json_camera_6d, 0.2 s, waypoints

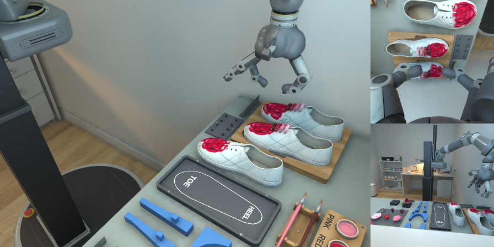R 236 -94 804, 7 78 63, -80 -33 50, 40, tips 0 -33 158, 30 124 158, 0 30 160, -30 119 162. Base. Camera 645, -5 -77 -63
{"arm": {"position": [0.236, -0.094, 0.804], "rotation": [-0.597, 0.535, -0.598, -0.800, -0.335, 0.498], "gripper": 0.040, "thumb": [0.000, -0.033, 0.158], "index": [0.030, 0.124, 0.158], "middle": [0.000, 0.030, 0.160], "ring": [-0.030, 0.119, 0.162]}, "base": [0.000, 0.000, 0.000]}

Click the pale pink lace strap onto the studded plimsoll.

{"arm": {"position": [0.223, -0.110, 0.802], "rotation": [-0.597, 0.532, -0.600, -0.801, -0.350, 0.486], "gripper": 0.041, "thumb": [0.000, -0.033, 0.158], "index": [0.030, 0.124, 0.157], "middle": [0.000, 0.031, 0.160], "ring": [-0.030, 0.124, 0.158]}, "base": [0.000, 0.000, -0.001]}
